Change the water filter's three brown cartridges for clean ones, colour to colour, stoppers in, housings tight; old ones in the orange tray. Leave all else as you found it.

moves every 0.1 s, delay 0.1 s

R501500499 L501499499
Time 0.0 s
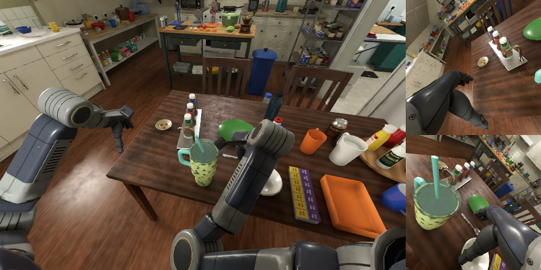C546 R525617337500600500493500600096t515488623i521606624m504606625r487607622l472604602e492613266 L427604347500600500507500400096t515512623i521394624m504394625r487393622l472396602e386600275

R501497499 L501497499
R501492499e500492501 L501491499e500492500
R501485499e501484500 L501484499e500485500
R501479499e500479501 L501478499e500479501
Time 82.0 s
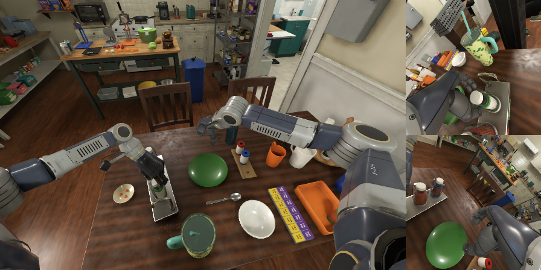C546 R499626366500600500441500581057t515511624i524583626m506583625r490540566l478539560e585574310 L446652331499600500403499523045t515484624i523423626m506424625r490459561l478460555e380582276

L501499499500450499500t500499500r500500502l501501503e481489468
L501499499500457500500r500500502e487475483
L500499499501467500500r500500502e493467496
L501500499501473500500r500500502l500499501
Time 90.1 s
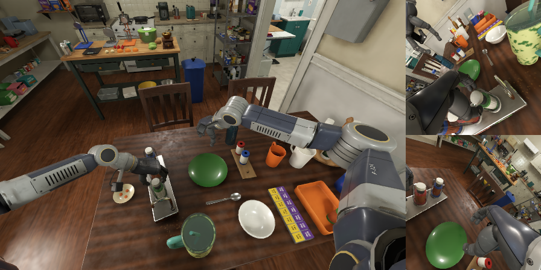C546 R499626366500600500441500581057t515511624i524583626m506583625r490540566l478539560e585574311 L446653331499600500412499453044t515483624i523423626m507424626r490460565l479461559e373574267

L501500499500475500500e498487500
L502499498500474499500e497513490
L502499498500472499500
L500499499500470500500
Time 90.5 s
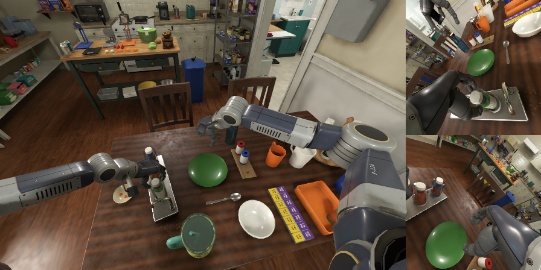C546 R498626366500600500441500581057t515511624i524583626m506583625r490540566l478539560e585574310 L446653331500600499437500423044t515483624i523423626m507424626r490460566l479461559e372576264

L500499500500468501500
L500499501500463501500
L500500501501453501500
L500500501501445501500e537556517
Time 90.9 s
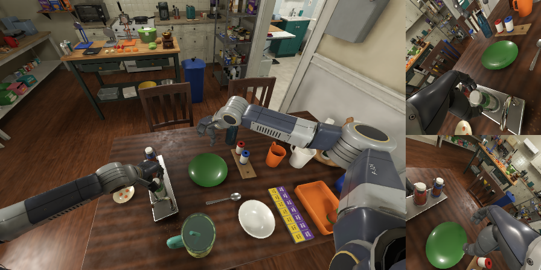C546 R499626366500600500441500581057t515511624i524583626m506583625r490540566l478539560e585574311 L446653331500600499485499401044t515483624i523423626m507424626r490460566l479461559e379599260

L500499500500442501500
L500500499500442501500e548533538
L501500499500443501500e550523539
L501500498499454501500
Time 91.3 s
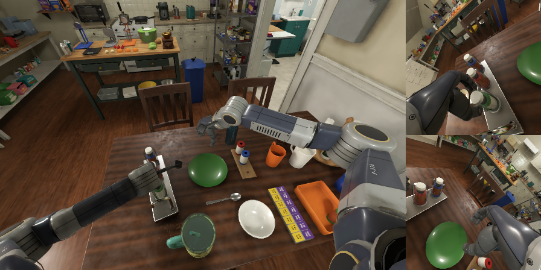C546 R498626366500600500441500581057t515511624i524583626m506583625r490540566l478539560e585574311 L446653331501600501566500425044t515483624i523423626m507424626r490460566l479461559e399615274

L501501497499476501500
hold
hold
hold
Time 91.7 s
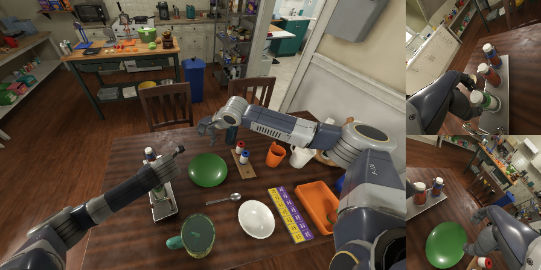C546 R498626366500600500441500581057t515511624i524583626m506583625r490540566l478539560e585574310 L446653331500600500587500450044t515483624i523423626m507424626r490460566l479461559e405618277

hold
hold
L500500500
hold
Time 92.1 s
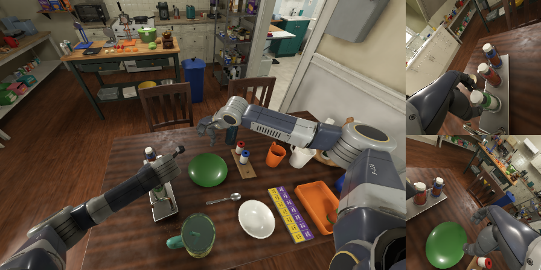C546 R498626366500600500441500581057t515511624i524583626m506583625r490540566l478539560e585574310 L446653331500600500586500450044t515483624i523423626m507424626r490460566l479461559e405618277

hold
L500500499500501500500t500497500i500504500m499504500
Lt500488500i500513500m499513500
L500500499500501500500i500513500m500513500
L500500499500506500500t500489500m500511500
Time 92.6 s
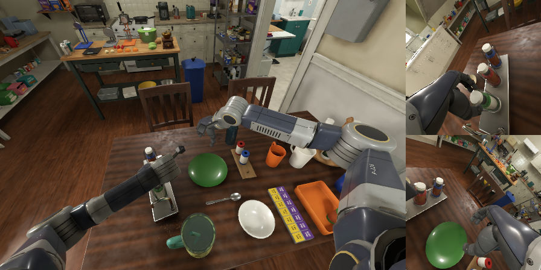C546 R498626366500600500441500581057t515511624i524583626m506583625r490540566l478539560e585574310 L446653331500600500586500449030t515476625i524431626m506431626r490460566l479461559e404618277

L500500499500526500500t500494499i500505499m500505498e476489489
L501500499500547500500t501476492i498512496m499512494r500500498l500499498e456477478
L500500499500556499500t504461482i497520492m499519490r500500497l501500497
L500500498500557499500t505457479i497522491m499521489l501499497e451460468
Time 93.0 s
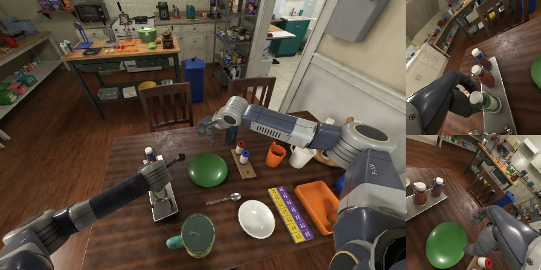C546 R498626366500600500441500581057t515511624i524583626m506583625r490540566l478539560e585574310 L446653332500600500551500414025t516474625i524435626m506434626r490460565l478461558e389609268

L500500498500557500500t504456479i497523491m500522490r500500497l501499498
L500500499500555500500r500500497l500500498e465442486
L501500499500544499500i496524491l500500498
L501500499500533499500t502458479i496524491m499523489r500500497l500500498
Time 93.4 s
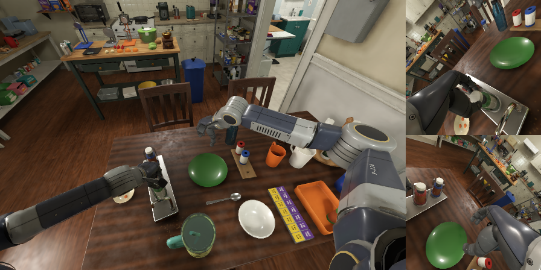C546 R499626367500600500441500581057t515511624i524583626m506583625r490540566l478539560e585574311 L446654331499600500471500404024t518473624i524435626m507434626r490460561l479460555e374586262

L501500498500528499500
L501500498499527500500r500499497l500499498
L501500499499525500500
L500500500500522500500
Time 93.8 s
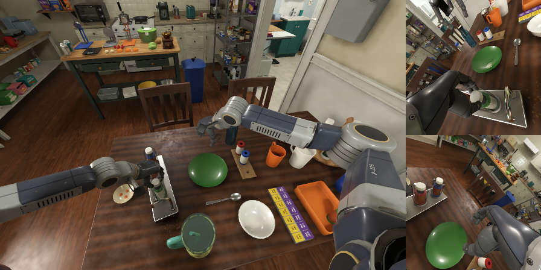C546 R499626366500600500441500581057t515511624i524583626m506583625r490540566l478539560e585574310 L446654331500600500433499425024t516473624i524435626m508433626r491459558l479459553e373567269

L500500500500521500500r499499499l500499499e500514499
L500500499500522500500e499537491
L500499499500522500500e502544491
L500500500500528500500r500499499e508543499
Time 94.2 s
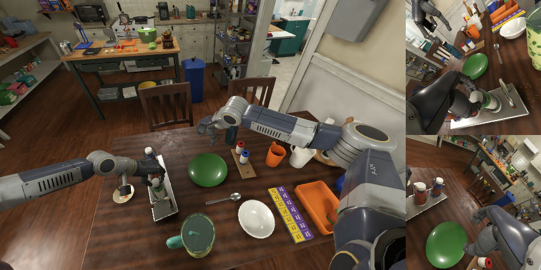C546 R499626366500600500441500581057t515511624i524583626m506583625r490540566l478539560e585574311 L446653331500600500413500451024t516473624i524435626m508434626r490458557l478458551e373578266

L500500499500540500500
L500500499500550501500
L501500499500555501500e527503546
L501500499500557500500
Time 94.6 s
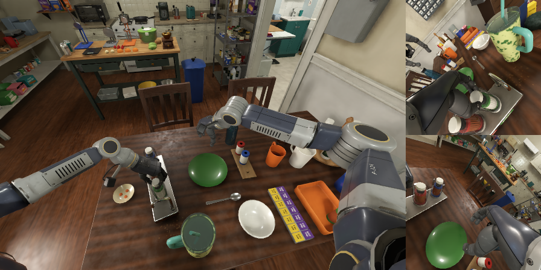C546 R499626366500600500441500581057t515511624i524583626m506583625r490540566l478539560e585574311 L446654331500600500401500512024t516473624i524435626m508434626r490458556l478458551e381586277

L500500499500558500500e537492550
L500500499500558501500e540484548
L501500499500558501500e542484542
L501499499500550501500
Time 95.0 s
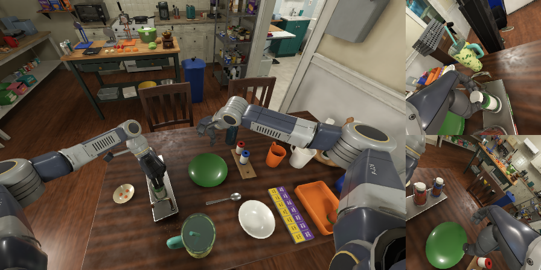C546 R499626366500600500441500581057t515511624i524583626m506583625r490540566l478539560e585574310 L446654331500600500446500584024t516473624i524435626m508434626r490458556l478458551e397581297

L501499499500528500500
L500499499501509500500t505458479i496523491r500499500
hold
hold
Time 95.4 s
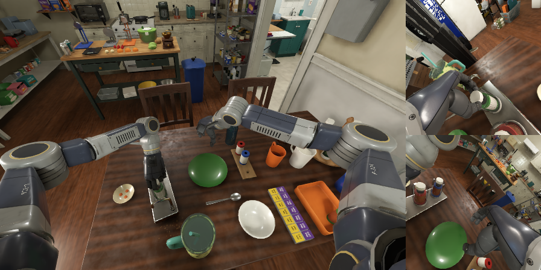C546 R499626366500600500441500581057t515511624i524583626m506583625r490540566l478539560e585574310 L446654331500600500480500598024t516473624i525435626m509434626r490457556l478458551e402580300

hold
hold
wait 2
L500498498500499500500t503471489i497515495m497516493
Lt501493499i499504499m499504499
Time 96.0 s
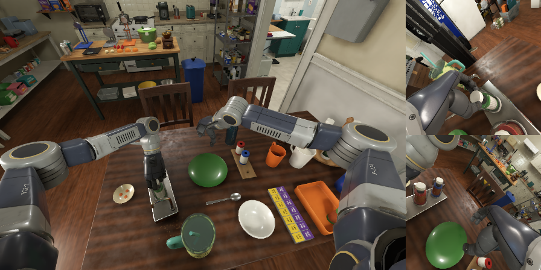C546 R499626366500600500441500581057t515511624i524583626m506583625r490540566l478539560e585574310 L446654331500600500479500598024t516474624i525435626m508434626r490457556l478458551e402580300

L500498499500499500500t500501500i500499500m501499500e501497501
L500498499501494500500t500502500i500497500m501497500e499498501
L500499499501475501500t500502500i500497500m501496500
L500499499500455500500t500504499i500495499m500496499r500500501l500500501e471508475
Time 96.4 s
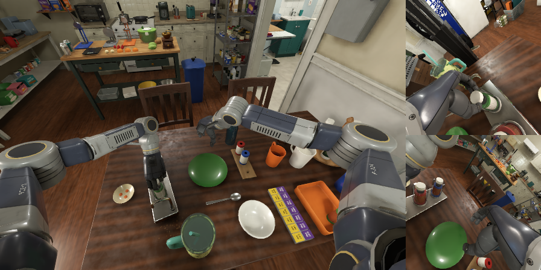C546 R498626366500600500441500581057t515511624i524583626m506583625r490540566l478539560e585574310 L446653331499600500462499593030t516477625i525432626m508430626r490457556l478458551e398580298

L499500498500445499500t500509499i499490499m499492499r500502503l501502503
L499500498500443500500t499507500i499492500r500503504l500501503e464509461
L500499499500444500500t499503500i499496500m499496500r500503504l500502505
L501499499501444500500m499499500r500501506e470503456
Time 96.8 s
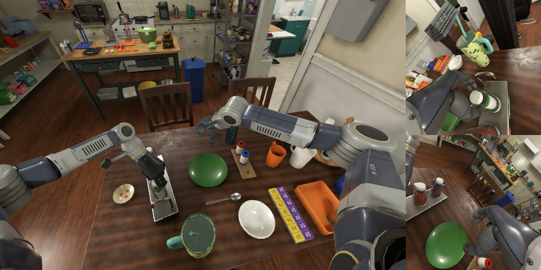C546 R499626366500600500441500581057t515511624i524583626m506583625r490540566l478539560e586574310 L446653331499600500406500533046t515484624i524423625m507423625r490460560l478460555e383584281

L501499499501447500500l500500503e475496460
L500499499501450500500m499501500l501500502e480488467
L501499499500458499500r500500502e486480480
L501499499500468499500r500500501e492473494
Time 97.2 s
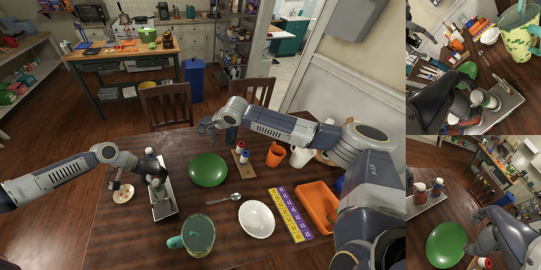C546 R499626366500600500441500581057t515511624i524583626m506583625r490540566l478539560e585574311 L446653331500600500408500460044t515483624i524424625m506424625r490460565l479461558e374578267

L501500499500473500500l500500501
L501500499500475500500e499481503
L502499498500475500500e498503495
L502499498500474500500e498528486
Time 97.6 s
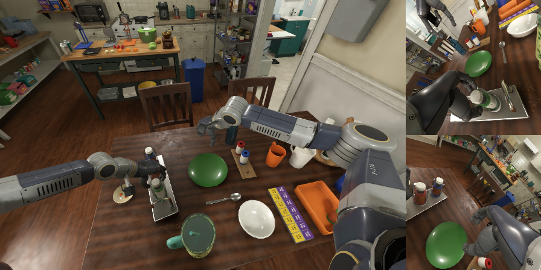C546 R499626366500600500441500581057t515511624i524583626m506583625r490540566l478539560e585574310 L446653331500600499430499428044t515483624i524424625m506424625r490460566l478461559e372572266

L500499499501472500500
L499499500501471500500
L500500501500468500500
L501500501500458501500e521552500
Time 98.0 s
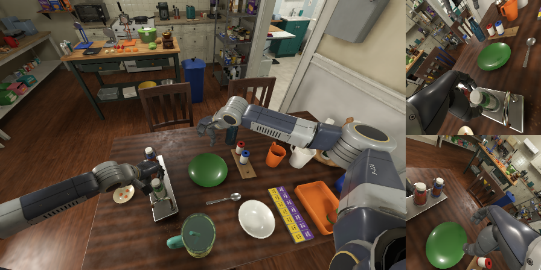C546 R499626366500600500441500581057t515511624i524583626m506583625r490540566l478539560e585574311 L446654331501600499469500405044t515483624i524424625m506424625r490460566l478461559e375591259

L501499500500448501500
L501499500501444501500e542551524
L500500499500443501500e545536536
L500500499500443501500e548527539
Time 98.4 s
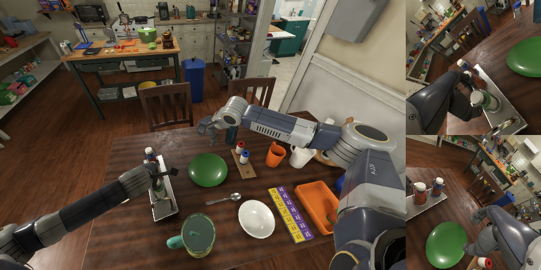C546 R499626366500600500441500581057t515511624i524583626m506583625r490540566l478539560e585574311 L446653331501600500549500413044t515483624i524424625m506424625r490460566l478461559e391612268

L501500499500450501500
L501500498499472501500
L501500498
hold
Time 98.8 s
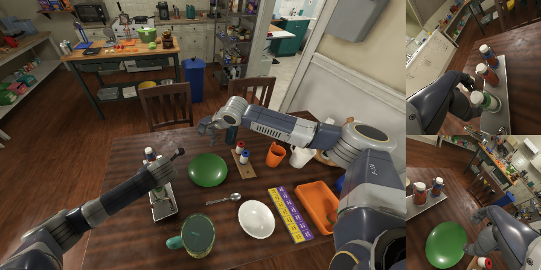C546 R498626366500600500441500581057t515511624i524583626m506583625r490540566l478539560e585574310 L445653331500600500583500444044t515483624i524424625m506424625r490460566l478461559e403618275

hold
hold
hold
L500500500
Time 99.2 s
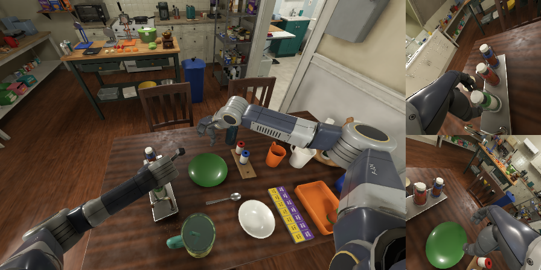C546 R499626366500600500441500581057t515511624i524583626m506583625r490540566l478539560e585574310 L446653331500600500583500444044t515483624i524424625m506424625r490460566l478461559e403618275

L500500500
hold
hold
Lt500495500i500506500m500506500
L500500499500501500500t500488500i500512500m500512500
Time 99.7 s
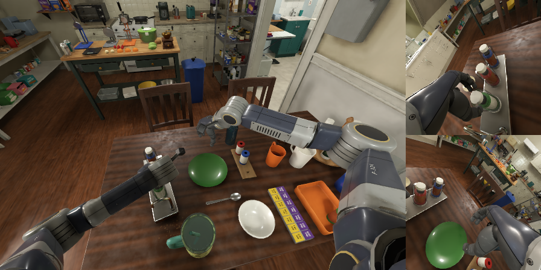C546 R499626366500600500441500581057t515511624i524583626m506583625r490540566l478539560e585574310 L446653331500600500583500444042t515482624i524425625m506425625r490460566l478461559e403618275

L500500499500502500500i500512500m500512500
L500500499500506500500t500490500i500511500
L500500499500525500500t500495499i499503499m500504498e476488489
L501500499500545500500t502477493i498510497m500511495r500499498l501500498e457476478
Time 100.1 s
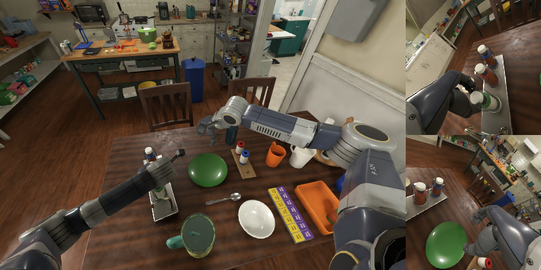C546 R498626366500600500441500581057t515511624i524583626m506583625r490540566l478539560e585574310 L445653331500600500571500430027t515476625i524434626m506434626r490460566l478461559e398616273

L500500499500555500500t504462484i497517493m499518491r500500497
L500500499500557499500t505458480i497520492m499520490r500500497l501500497e453459470
L501500499500556499500t504457480i497523492m499522490r500500497e458448478
L501500498500554499500t504458480i497523491r500500497l500500498
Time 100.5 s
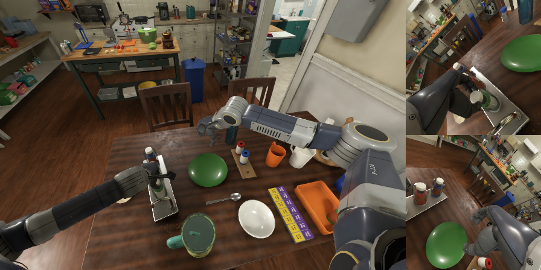C546 R499626367500600500441500581057t515511624i524583626m506583625r490540566l478539560e585574311 L446654332499600499494499400024t516473624i523434625m505434625r490460562l479460556e379598262

L500500499500543499500r500500497l500500498
L500500499500530499500i497524491r500500497l500500498e490453512
L500500499500525500500
L501500499500525500500t503459480r500499497l500499498
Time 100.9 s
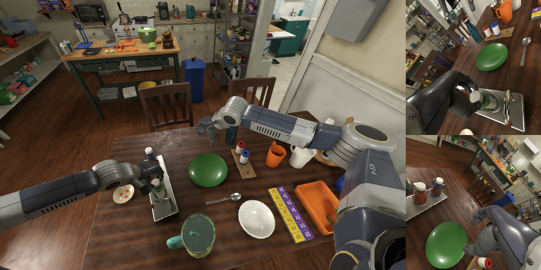C546 R499626366500600500441500581057t515511624i524583626m506583625r490540566l478539560e585574310 L446654331500600500444500417023t516473624i524434625m504435625r491460559l479460554e372575265

L500500499500524500500
L500500500500522500500e503490509
L500500500500522500500r499499499l500499498e500523496
L500500500500522500500e500540490
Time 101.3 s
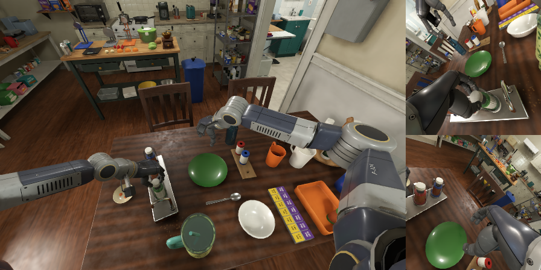C546 R498626366500600500441500581057t515511624i524583626m506583625r490540566l478539560e585574310 L445654331500600500419500442023t516473624i525434625m504435625r490459557l478459552e373571268

L501500500500523500500e503540493
L501500500500527500500t502461481i496523491r500498499e508534502
L500500500500538500500t501461482
L500500500500548500500t502459481
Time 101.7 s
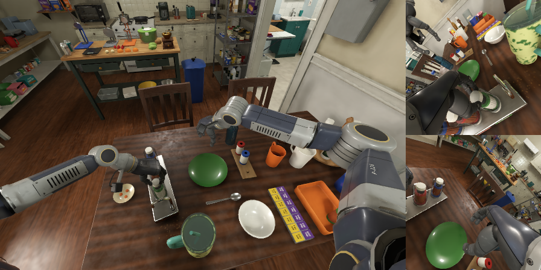C546 R499626367500600500441500581057t515511624i524583626m506583625r490540566l478539560e585574311 L446654331500600500402500482023t516473624i524434626m504435625r490457556l478459551e376585269

L501500500500554501500i496524491e526502544
L501500500500557501500t502459480
L501500500500557500500e536492549
L501500499500557500500e539485547
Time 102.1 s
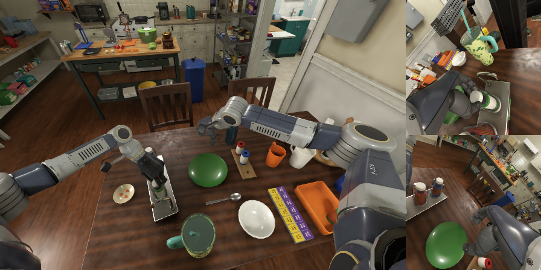C546 R499626366500600500441500581057t515511624i524583626m506583625r490540566l478539560e585574310 L446654331501600500421501561023t516473624i522434626m503435625r490457556l478459551e389585288

L501500499501557501500t501460480e541482543
L501500499501552501500
L501499499500531501500
hold
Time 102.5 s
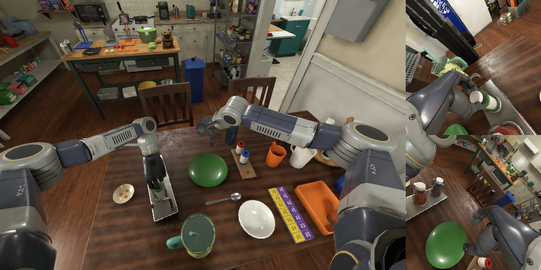C546 R498626366500600500441500581057t515511624i524583626m506583625r490540566l478539560e585574310 L445654331500600500478501598023t515473624i522434626m503435625r490457556l478459551e401580300

hold
hold
Lt500470488i499517494m502516493
L502499499501499500500t500491498i500505499m501505499
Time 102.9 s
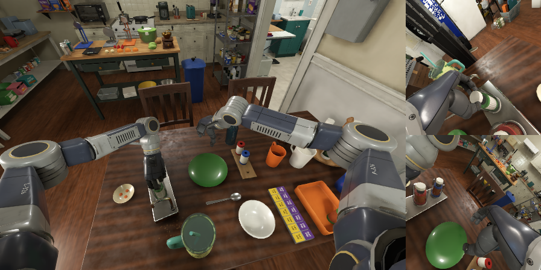C546 R499626366500600500441500581057t515511624i524583626m506583625r490540566l478539560e585574310 L446654331500600500479500598024t515473624i522434626m504435625r490457556l478459551e402579300

Lt500501500i500499500m499499500
L501499500500495500500t500502500i499497500m499498500
L501499500500475500500t500502500i499496500m499497500e487504490
L500500499500453500500t500504500i499496500m500496500
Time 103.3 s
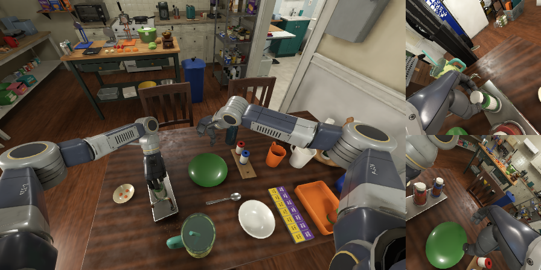C546 R498626366500600500441500581057t515511624i524583626m506583625r490540566l478539560e585574310 L446654331500600500462500593030t515476624i522431626m503433626r490457556l478459551e399580298

L499500498500444500500t500508500i500491500m501491500r500501502l501502503e463509465
L499499498501443500500t500506500i501493500m502492500r500502506l500502505
L499499498500443500500i501496499r500501504l500501504e465505456
L500499499500443500500m502498499r500501506l500501505
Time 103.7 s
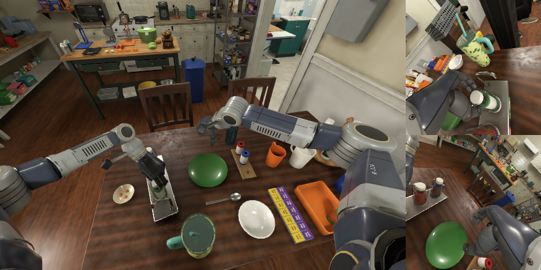C546 R499626366500600500441500581057t515511624i524583626m506583625r490540566l478539560e585574310 L446654331500600500405500531044t515483624i523423626m505424626r490459560l478460555e383584281

L501499500500446500500i501501500r500501505e475496460
L501500499501450500500m501500500l501500504
L500500499501458500500l501500502e487477483
L501499499500468500500r500500501
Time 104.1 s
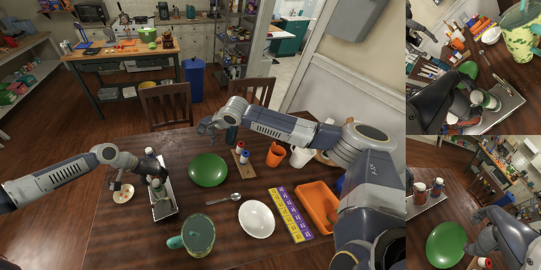C546 R499626366500600500441500581057t515511624i524583626m506583625r490540566l478539560e585574311 L446654331500600500409500458045t515483624i524424626m506423625r490460565l479461559e374578267

L501499499500473500500
L501500499500474500500t500499500e499487501
L501499498500474499500e498511491
L501499498500472499500
